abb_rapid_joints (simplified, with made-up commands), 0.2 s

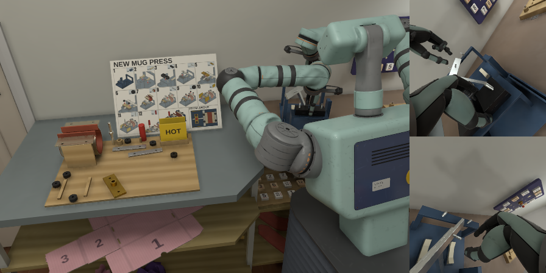R joints 136 53 -100 94 -135 126 -102, 587 -157 174, 0 0 -100, 49 -87 0, 15, tips 12 20 105, 13 59 105, 5 37 62. L joints 115 34 -73 113 95 -99 110, 463 -87 100, -1 2 -100, -89 46 2, 33, tips 13 -14 105, 17 -60 105, 4 -61 105. Torso joints 112. Base. Camera -452 591 688, 81 -23 -54, -29 -96 -3
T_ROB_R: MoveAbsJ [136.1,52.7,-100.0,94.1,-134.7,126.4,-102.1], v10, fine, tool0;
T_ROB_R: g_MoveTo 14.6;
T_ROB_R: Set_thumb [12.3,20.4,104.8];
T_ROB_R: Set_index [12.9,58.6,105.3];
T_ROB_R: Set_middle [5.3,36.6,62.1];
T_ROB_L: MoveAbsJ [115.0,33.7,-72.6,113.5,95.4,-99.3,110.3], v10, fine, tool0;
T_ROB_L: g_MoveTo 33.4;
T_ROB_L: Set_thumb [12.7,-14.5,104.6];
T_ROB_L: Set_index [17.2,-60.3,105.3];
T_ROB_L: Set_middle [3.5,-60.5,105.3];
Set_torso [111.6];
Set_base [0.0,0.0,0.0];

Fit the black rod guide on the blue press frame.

T_ROB_R: g_MoveTo 14.4;
T_ROB_R: Set_thumb [12.0,20.0,104.8];
T_ROB_R: Set_index [12.8,58.3,105.3];
T_ROB_R: Set_middle [5.3,36.4,61.7];
T_ROB_L: MoveAbsJ [114.9,33.7,-72.6,113.5,95.3,-99.3,110.3], v10, fine, tool0;
T_ROB_L: g_MoveTo 18.7;
T_ROB_L: Set_thumb [12.7,-27.5,102.6];
T_ROB_L: Set_index [17.2,-52.3,104.3];
T_ROB_L: Set_middle [3.5,-55.5,104.3];
